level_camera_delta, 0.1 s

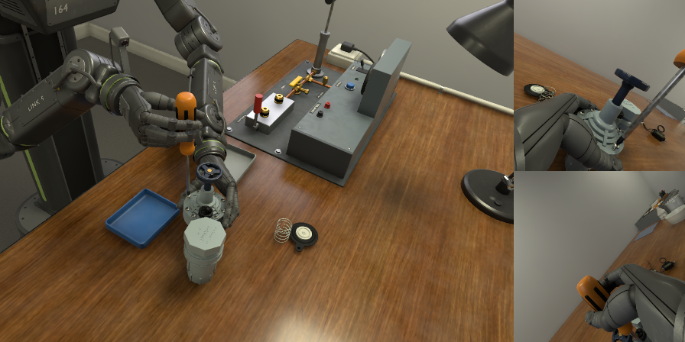R -50 318 447, 100 8 -2, -2 -3 -100, 23, tips 13 22 105, 20 57 106, 6 57 105, -8 34 54, -18 33 48. L -33 496 430, -39 31 -87, -91 0 42, 71, tips 13 1 105, 17 -87 105, 3 -78 107, -11 -77 103, -23 -77 90. Camera 566, 8 67 74, 99 -12 0

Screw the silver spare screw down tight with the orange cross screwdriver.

R499499505499457501499t500500500i500500500r500500502l500500500 L501501500500500500485t499480501i499508502m500513498r501501500l500500500
